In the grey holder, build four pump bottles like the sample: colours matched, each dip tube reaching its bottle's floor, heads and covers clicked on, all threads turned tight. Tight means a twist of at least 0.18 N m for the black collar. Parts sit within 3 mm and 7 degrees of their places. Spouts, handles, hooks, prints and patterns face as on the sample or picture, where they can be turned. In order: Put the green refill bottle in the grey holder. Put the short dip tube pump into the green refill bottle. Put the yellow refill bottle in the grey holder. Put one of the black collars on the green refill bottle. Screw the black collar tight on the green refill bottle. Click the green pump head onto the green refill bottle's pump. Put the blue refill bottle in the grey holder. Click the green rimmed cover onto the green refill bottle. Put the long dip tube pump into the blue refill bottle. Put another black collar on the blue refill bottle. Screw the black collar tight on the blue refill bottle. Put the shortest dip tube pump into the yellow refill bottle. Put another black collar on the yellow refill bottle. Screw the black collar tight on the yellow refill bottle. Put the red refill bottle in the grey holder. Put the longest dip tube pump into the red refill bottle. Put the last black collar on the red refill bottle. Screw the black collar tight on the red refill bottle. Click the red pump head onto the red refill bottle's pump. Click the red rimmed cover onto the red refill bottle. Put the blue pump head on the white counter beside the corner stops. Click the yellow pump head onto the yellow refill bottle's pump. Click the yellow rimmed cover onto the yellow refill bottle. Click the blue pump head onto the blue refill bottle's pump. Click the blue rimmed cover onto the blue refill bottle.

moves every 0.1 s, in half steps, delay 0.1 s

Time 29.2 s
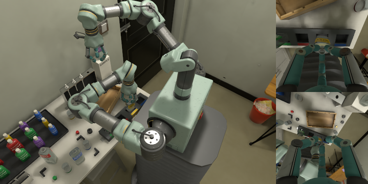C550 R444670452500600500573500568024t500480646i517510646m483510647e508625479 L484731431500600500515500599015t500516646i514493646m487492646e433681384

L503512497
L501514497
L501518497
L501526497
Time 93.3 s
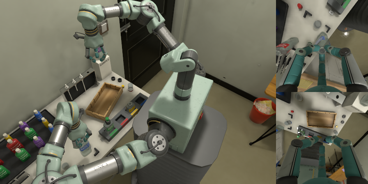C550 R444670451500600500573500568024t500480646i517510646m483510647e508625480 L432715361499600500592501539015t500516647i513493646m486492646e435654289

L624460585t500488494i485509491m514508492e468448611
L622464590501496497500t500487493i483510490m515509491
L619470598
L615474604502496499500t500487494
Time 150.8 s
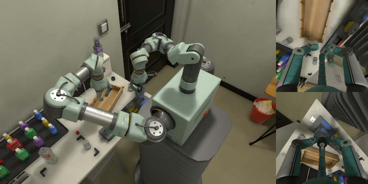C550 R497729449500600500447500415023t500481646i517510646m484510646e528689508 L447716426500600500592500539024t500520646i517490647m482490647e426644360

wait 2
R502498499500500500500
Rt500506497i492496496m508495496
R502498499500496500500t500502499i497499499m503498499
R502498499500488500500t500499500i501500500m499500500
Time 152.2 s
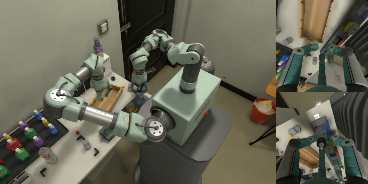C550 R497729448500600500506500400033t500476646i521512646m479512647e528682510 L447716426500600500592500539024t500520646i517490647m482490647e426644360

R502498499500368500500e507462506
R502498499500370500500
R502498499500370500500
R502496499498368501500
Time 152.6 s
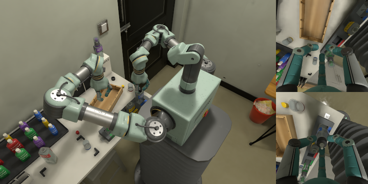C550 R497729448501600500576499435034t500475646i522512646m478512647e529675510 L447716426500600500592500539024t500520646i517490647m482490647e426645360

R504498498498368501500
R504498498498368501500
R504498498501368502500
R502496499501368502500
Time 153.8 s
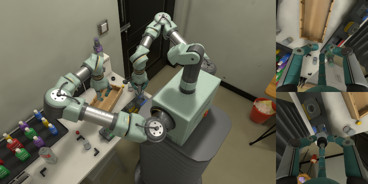C550 R497729448500600500498500600034t500475646i522512646m478512647e531656508 L447716426500600500592500539024t500520646i517490647m482490647e426645360

R502498499500368500500
R502498499500368500500
R502498499500368500500
R504498498500368500500
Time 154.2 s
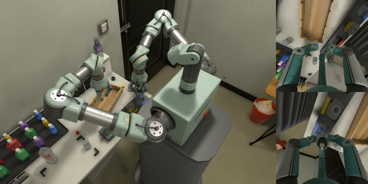C550 R497729448500600500427500568034t500475646i522512646m478512647e531651507 L447716426500600500592500539024t500520646i517490647m482490647e426645360

R504498498500368500500
R502496499500376500500
R502496499500414500500
R502498499500456500500
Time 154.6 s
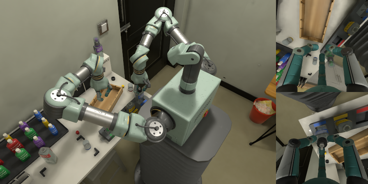C550 R497729448500600500401500486034t500475646i522512646m478512647e531647505 L447716426500600500592500539024t500520646i517490647m482490647e426645360

hold
hold
hold
R502498499500506500500t500505500i496498500m504498500
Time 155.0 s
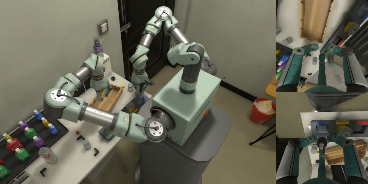C550 R497729448500600500406500467034t500475646i522512646m478512647e531646505 L447716426500600500592500539024t500520646i517490647m482490647e426645360

R502498499500510500500
R502498499500516500500m504498500
R504498498500526500500t500505500i496498500m504497500
R504498498500560500500t500499500i496498500m500499500
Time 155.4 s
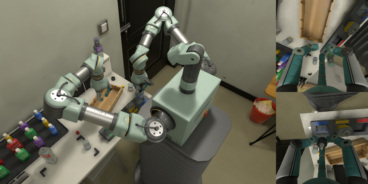C550 R497729448500600500404500471027t500479647i519511646m481511647e531646505 L447716426500600500592500539024t500520646i517490647m482490647e426645360

R504498498500598500500t500504498i495497498m506496497
R502498499500624500500t500513493i484491491m517490490
R503498501500634500500t500518492i480490488m522487487
R502498499500634500500
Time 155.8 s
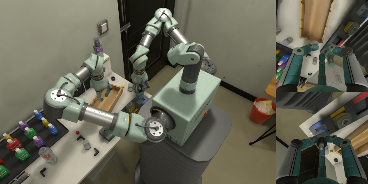C550 R497729448500600500404500530023t500481646i517508646m483511646e531649506 L447716426500600500592500539024t500520646i517490647m482490647e426645360

R504498498500636500500t500515493m520486488
R504498498500634500500t500517491i478491487m522484485
R502500499501636502500t500515493i481493490m519485488
R502498499500634500500t500516492i479492488m521484486
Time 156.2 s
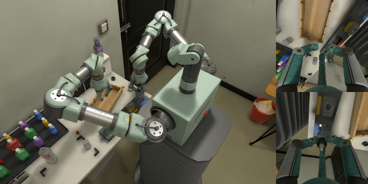C550 R497729448500600500456501590022t500482646i517508645m483511646e531653508 L447716426500600500592500539024t500520646i517490647m482490647e426645360

R502498499500636500500
R502498499500636500500t500518491i477490486m524483484
R504500498502636499500t500514493i481493490m520485488
R504498498502634499500t500517492i478491488m522483486
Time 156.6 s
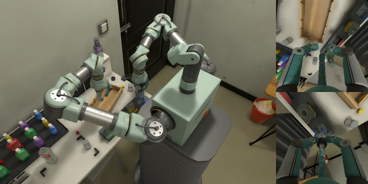C550 R497729449500600499536501593022t500482646i516508645m483511646e531659509 L447716426500600500592500539024t500520646i517490647m482490647e426644360

R504498498502634499500t500519490i476490485m525482483
R502500499500634500500t500518491i477491487m523482484
R502502499500636500500t500514493i482493490m520484487
R502504499500636500500t500517492i479492488m523483485
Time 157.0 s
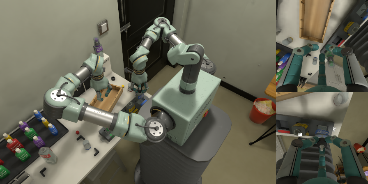C550 R497729448500600499593500538022t500482646i515509645m482511646e530664510 L447716426500600500592500539024t500520646i517490647m482490647e426644360

R504506498502636499500t500519490i477490486m526482482
R504508498502634499500t500521489i474488484m528481480
R503508497502634499500
R501506497502634499500i475489484
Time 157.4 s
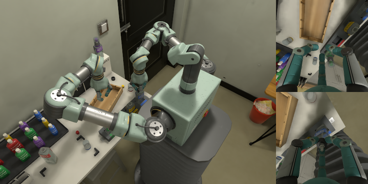C550 R497730449500600500591500458021t500482646i515509645m483511646e530671510 L447716426500600500592500539024t500520646i517490647m482490647e426644360

R503506497500634500500m527481481
R504506498500634500500
R502506499500634500500e496556495
R502506499499636498500
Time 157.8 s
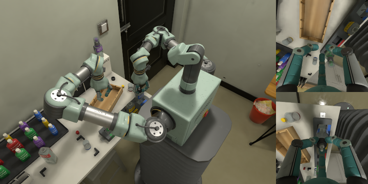C550 R498730449499600500531500405021t500482646i515508645m483511646e529678510 L447716426500600500592500539024t500520646i517490647m482490647e426645360

R501504497499630498500
R501500497499598498500
R501496497502562499500m527480480
R501494497502544499500
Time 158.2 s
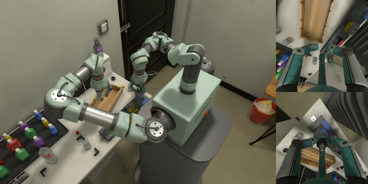C550 R498730449500600499462499408021t500482646i515508645m483511646e528686509 L447716426500600500592500539024t500520646i517490647m482490647e426645360

R501494497500544500500
R502494499500548500500i474491484
R502496499500544500500
R502496499500530500500
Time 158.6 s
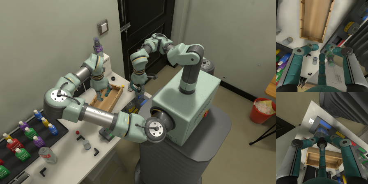C550 R497730448500600500439500421021t500482646i517507645m485511646e528689508 L447716426500600500592500539024t500520646i517490647m482490647e426645360

Ri471493483m524477480
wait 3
R504496498i470495483m522475480
hold
R504494498
hold
Ri469496483m522474479
hold
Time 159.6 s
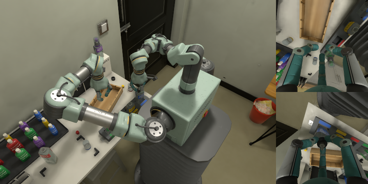C550 R497729448500600500432500427021t500482646i518507645m486512646e527690508 L447716426500600500592500539024t500520646i517490647m482490647e426645360

hold
R504492498t500511495i485496493m514488492
R504488498t500501500i500499500m501500500
R504474498t500499500i501500500m499501500
R504462498t500497500i501501500m497501500
R502446499t500496499i501502499m496501499
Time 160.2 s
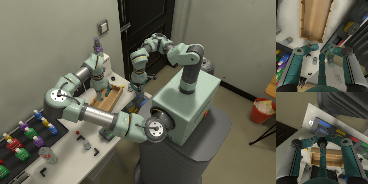C550 R498727448500600500432500427026t500480646i521507646m485514646e527689508 L447716426500600500592500539024t500520646i517490647m482490647e426645360

R502438499t500494500i503504500m494501500
R502440499i503505500m494501500
R502450499m495500501
R502468499t500498501i501503501
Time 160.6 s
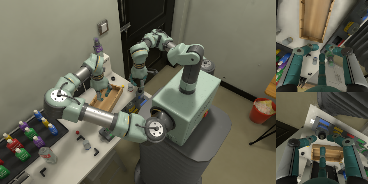C550 R498717448500600500431500427035t500474646i523511646m479514646e526681508 L447716426500600500592500539024t500520646i517490647m482490647e426645360

hold
hold
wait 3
R502500499
hold
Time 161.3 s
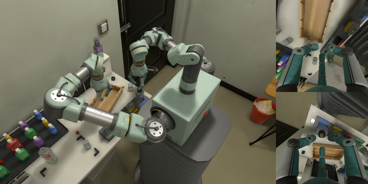C550 R498715448500600500431500427038t500473647i524513647m477514647e526678508 L447716426500600500592500539024t500520646i517490647m482490647e426645360

hold
hold
B500501499
B500508489
B499521471
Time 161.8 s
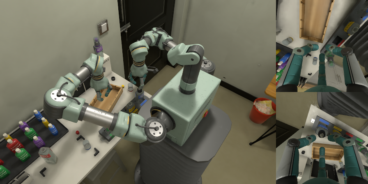C550 R498715449500600500431500427038t500473647i524513647m477514647e526679508 L447716426500600500592500538024t500520646i517490647m482490647e426645360

B499535453
B499543444
B499541447
B499531460
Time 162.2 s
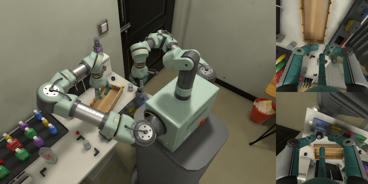C550 R498715444500600500422500437038t500473647i524513647m477514647e532679501 L445716429500600500596500526024t500520646i517490647m482490647e417645365

B500516480
hold
R516500513
hold
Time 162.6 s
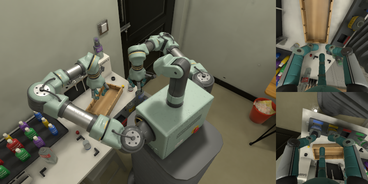C550 R496715441501600500419500441038t500473647i524513647m477514647e536679496 L442716429500600500598500521024t500520646i517490647m482490647e410645369

hold
hold
hold
hold
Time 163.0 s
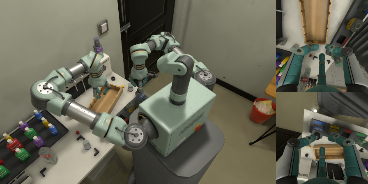C550 R498715443500600499419500441038t500473647i524513647m477514647e535679496 L444716430500600500598500521024t500520646i517490647m482490647e411645369

hold
hold
hold
hold
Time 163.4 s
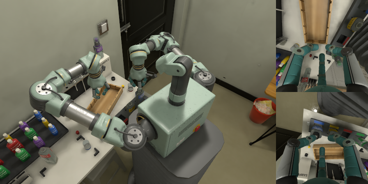C550 R497715443500600500419500441038t500473647i524513647m477514647e535679496 L443716430500600500598500521024t500520646i517490647m482490647e410645368

L488480507t500504500i503498500m497498500
L469462519t500508500i507496500m493496500
L441454542i507496500
L420462557t500505500
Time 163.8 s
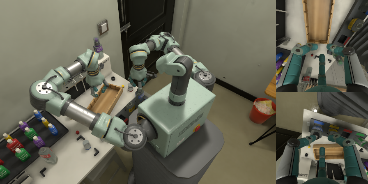C550 R497715442500600500419500441038t500473647i524513647m477514647e535679496 L441713431500600500598500521029t500523646i519489647m480489647e411643368

L402474571
L395484576
L395496576
L397502575
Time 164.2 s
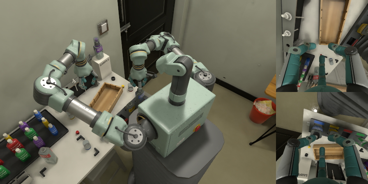C550 R497715442500600500419500441038t500473647i524513647m477514647e535679496 L425708443500600500598500521040t500528646i524486647m476486647e413642373

L400510572
L406514567501498502500
L424522553
L446524537
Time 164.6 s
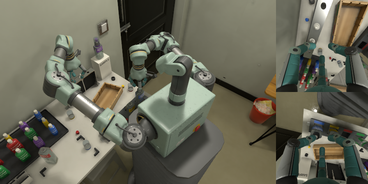C550 R497715442500600500419500441038t500473647i524513647m477514647e535679496 L405710457501600500598499522040t500528646i524486647m476486647e417647386

L473518520
L490508506
hold
hold
